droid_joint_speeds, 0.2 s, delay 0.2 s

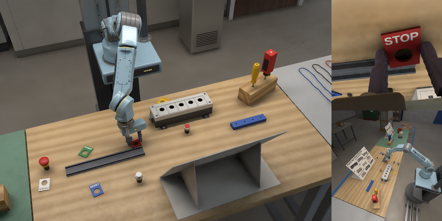R joints -3 53 -23 81 22 48 128, 697 -97 20, 21 3 -98, -10 100 1, 39. Torso joints 508. Base. Camera 1671 -256 1170, -67 22 -70, 33 95 -2

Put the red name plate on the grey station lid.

[-0.03, -0.10, -0.05, -0.01, -0.08, 0.13, 0.01, 0.59, 0.000, 0.000, 0.000, 0.00]
